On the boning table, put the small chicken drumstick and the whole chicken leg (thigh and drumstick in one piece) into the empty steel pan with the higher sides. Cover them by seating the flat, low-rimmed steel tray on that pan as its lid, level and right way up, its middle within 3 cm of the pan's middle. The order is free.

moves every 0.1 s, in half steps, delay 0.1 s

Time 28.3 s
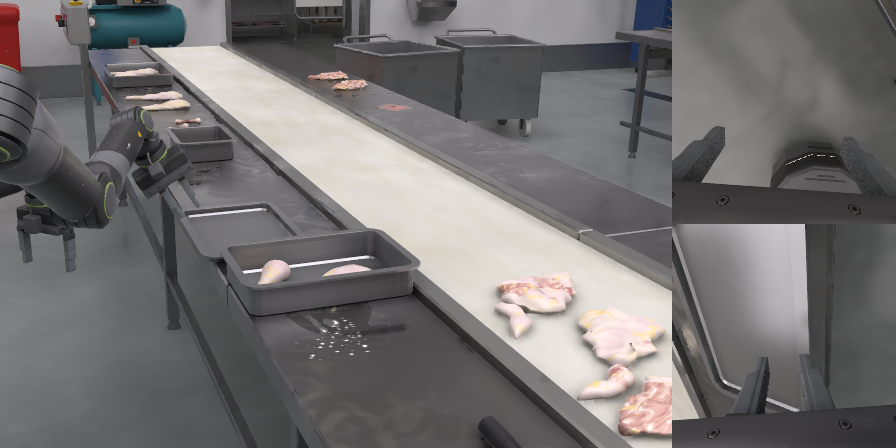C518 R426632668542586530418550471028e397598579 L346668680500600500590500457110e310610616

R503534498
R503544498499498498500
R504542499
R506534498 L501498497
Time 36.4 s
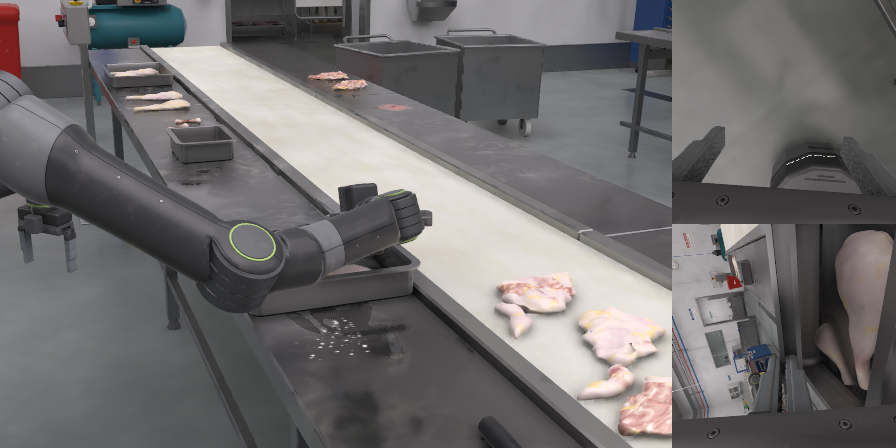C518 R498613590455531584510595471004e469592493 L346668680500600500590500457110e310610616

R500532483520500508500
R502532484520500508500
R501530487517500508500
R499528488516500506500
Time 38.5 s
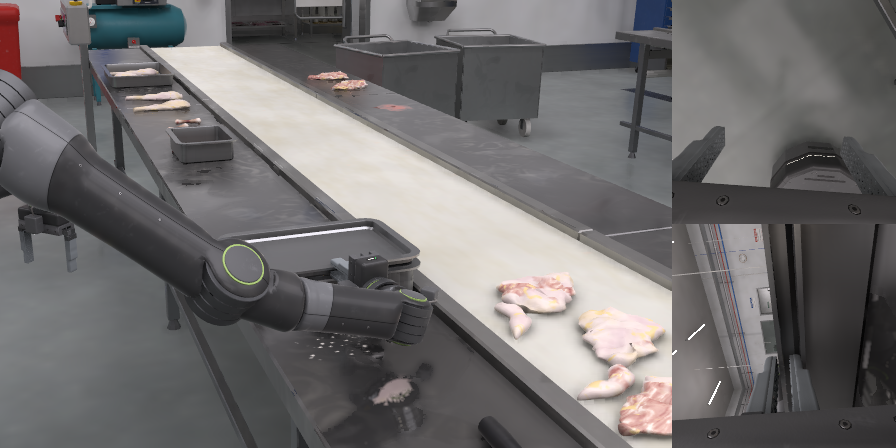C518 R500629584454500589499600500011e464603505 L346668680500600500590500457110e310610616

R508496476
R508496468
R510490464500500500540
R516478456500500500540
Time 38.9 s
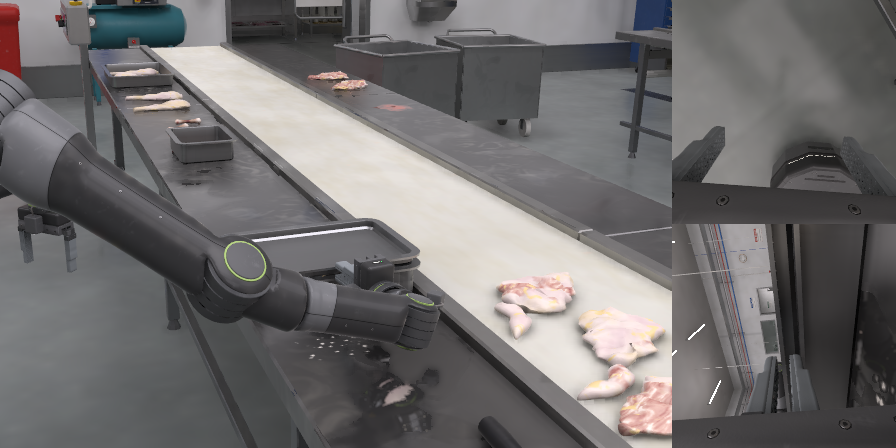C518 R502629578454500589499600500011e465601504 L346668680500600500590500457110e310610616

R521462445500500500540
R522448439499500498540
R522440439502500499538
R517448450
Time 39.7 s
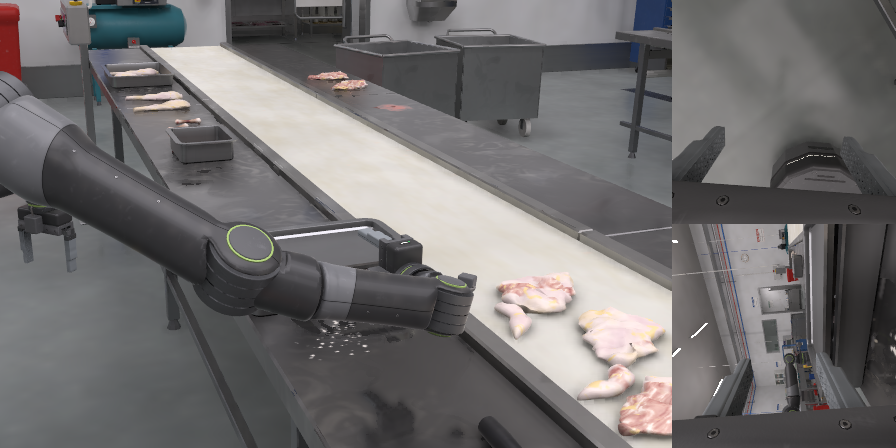C518 R510614560454500589500600500060e469592490 L346668680500600500590500457110e310609616

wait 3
R496496501
R491496501
hold
hold
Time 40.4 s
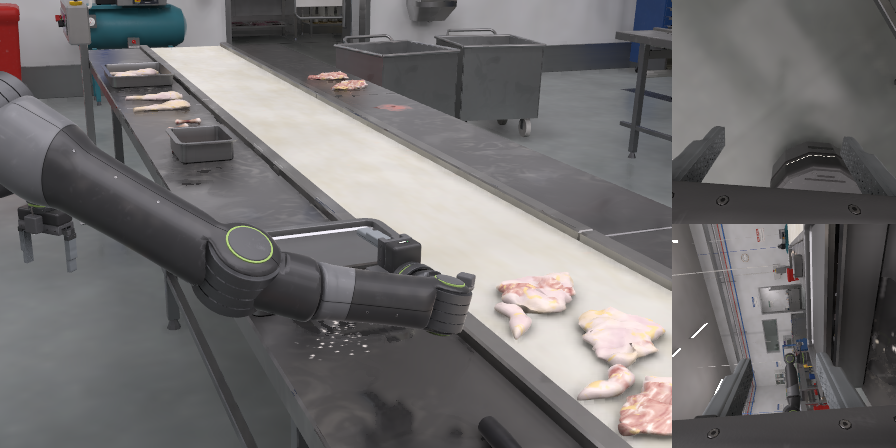C518 R510614561454499589500600500060e469592489 L346668680500600500590500457110e310609616

hold
hold
hold
hold
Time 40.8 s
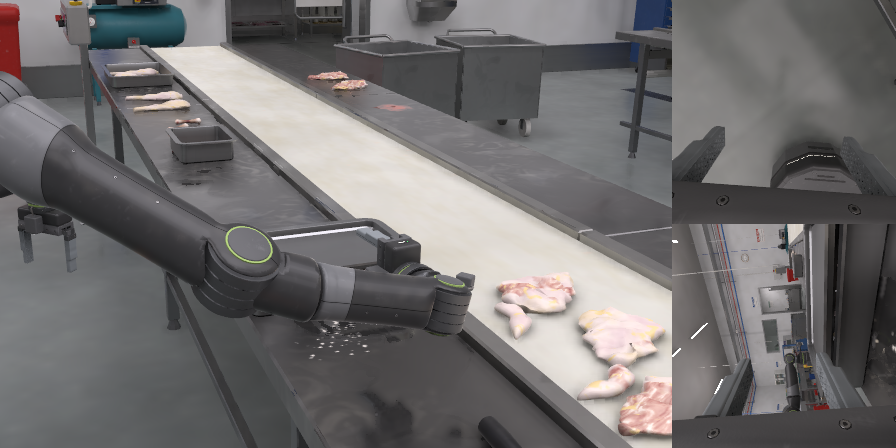C518 R510614561454500589500600500060e469592489 L346668680500600500590500457110e310609616

hold
hold
hold
hold
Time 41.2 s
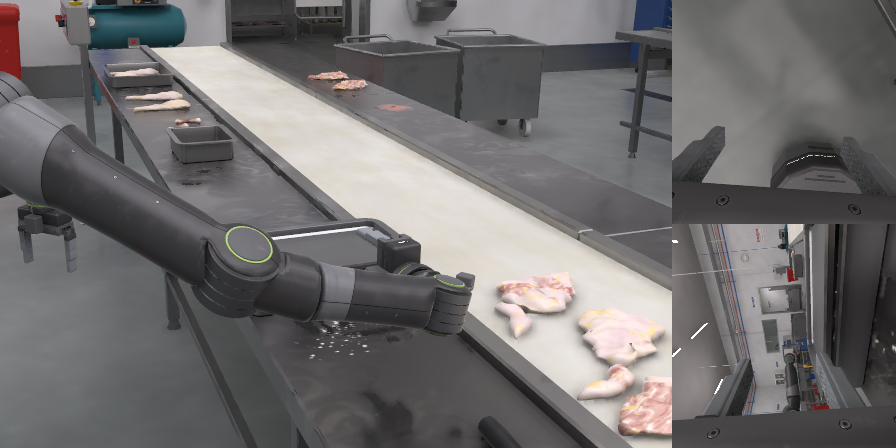C518 R510614561454500589500600500060e469592489 L346668680500600500590500457110e310609616

done
